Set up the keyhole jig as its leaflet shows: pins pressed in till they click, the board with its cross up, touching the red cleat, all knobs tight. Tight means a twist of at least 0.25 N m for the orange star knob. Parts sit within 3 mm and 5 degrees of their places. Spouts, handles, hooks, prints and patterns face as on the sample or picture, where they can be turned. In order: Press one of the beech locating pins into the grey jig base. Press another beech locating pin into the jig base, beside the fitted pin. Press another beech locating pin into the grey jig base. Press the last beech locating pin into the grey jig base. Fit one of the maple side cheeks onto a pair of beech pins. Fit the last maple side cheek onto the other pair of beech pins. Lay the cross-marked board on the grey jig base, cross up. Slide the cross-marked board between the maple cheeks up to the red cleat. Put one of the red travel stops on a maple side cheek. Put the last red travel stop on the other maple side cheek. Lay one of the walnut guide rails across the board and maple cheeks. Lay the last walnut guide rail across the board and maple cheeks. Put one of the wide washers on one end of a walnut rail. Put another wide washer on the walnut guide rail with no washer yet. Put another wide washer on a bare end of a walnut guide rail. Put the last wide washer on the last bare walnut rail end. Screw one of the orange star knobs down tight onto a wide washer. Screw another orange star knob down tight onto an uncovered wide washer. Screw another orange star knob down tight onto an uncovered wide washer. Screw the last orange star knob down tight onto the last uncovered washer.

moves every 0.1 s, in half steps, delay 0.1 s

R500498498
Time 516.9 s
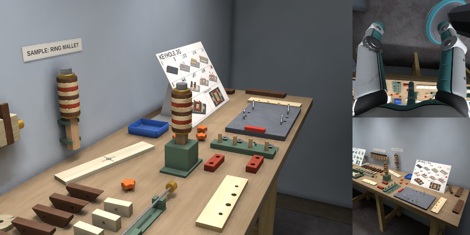C519 R670551431500600500403500474158t500410647i585472647m553573647r447573647l415472647e633434353

B501498502
B505494507
B510488514
B516481522
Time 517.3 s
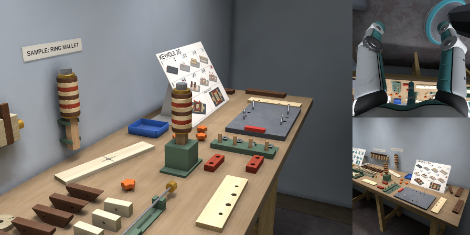C519 R669551433500600500404500472158t500410647i585472647m553573647r447573647l415472647e634434355

B521475529
B526470535
B531465540
B535461546
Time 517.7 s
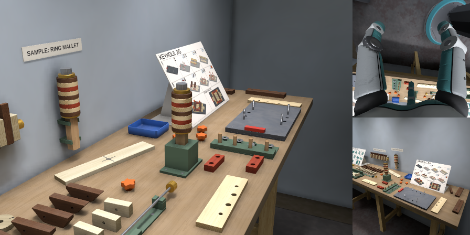C519 R665551451500600500407500462158t500410647i585472647m553573647r447573647l415472647e638434370

B538457551
B541454556
B544452559
R500500500 B546450562
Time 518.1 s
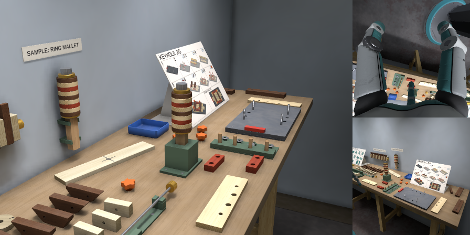C519 R655551479500600500415500448158t500410647i585472647m553573647r447573647l415472647e642434394

B548448563
B549447564
B549447564
B548447564
